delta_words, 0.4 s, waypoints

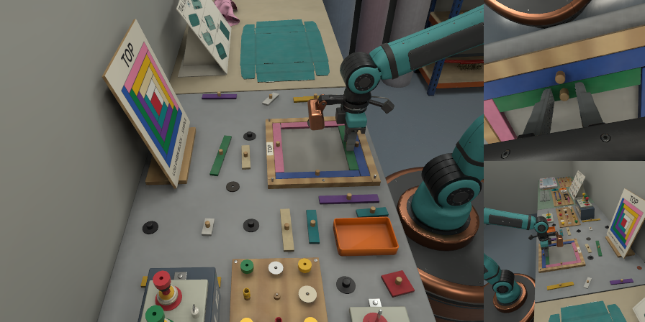R 261 736 875, 0 100 0, -2 0 -100, 30. Camera 767, -4 67 74, 100 6 0

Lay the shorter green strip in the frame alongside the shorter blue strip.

R left 37 up 49 tipleft 1
